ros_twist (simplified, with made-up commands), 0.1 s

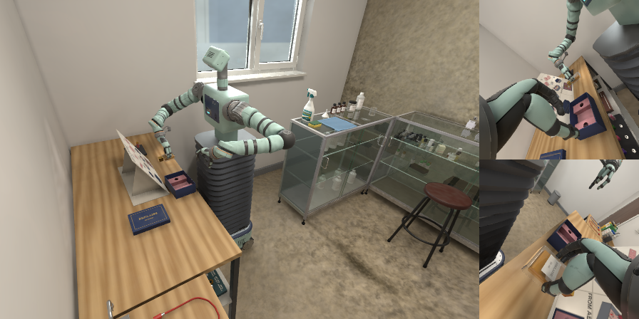R 358 -63 105, -1 1 -100, -4 100 1, 51, tips 12 8 105, 18 71 105, 3 71 105. L 277 309 232, 11 -32 -94, -31 89 -34, 33, tips 12 0 104, 16 -27 85, 1 -64 103. Base. Camera 698 1247 864, -48 -71 -51, -84 54 5

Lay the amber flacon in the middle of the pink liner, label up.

right_twist: {linear: {x: 0.004, y: 0.219, z: -0.001}, angular: {x: 0.00, y: 0.00, z: 0.00}}
right_gripper: {position: 0.036}
right_thumb: {thumb_x: 0.000, thumb_y: 0.000, thumb_z: 0.000}
right_index: {index_x: 0.000, index_y: 0.000, index_z: 0.000}
right_middle: {middle_x: 0.000, middle_y: 0.000, middle_z: 0.000}
left_twist: {linear: {x: 0.000, y: 0.000, z: 0.000}, angular: {x: 0.00, y: 0.00, z: 0.00}}
left_gripper: {position: 0.033}
left_thumb: {thumb_x: 0.000, thumb_y: 0.000, thumb_z: 0.000}
left_index: {index_x: 0.000, index_y: 0.000, index_z: 0.000}
left_middle: {middle_x: 0.000, middle_y: 0.000, middle_z: 0.000}
cmd_vel: {linear: {x: 0.000, y: 0.000}, angular: {z: 0.00}}
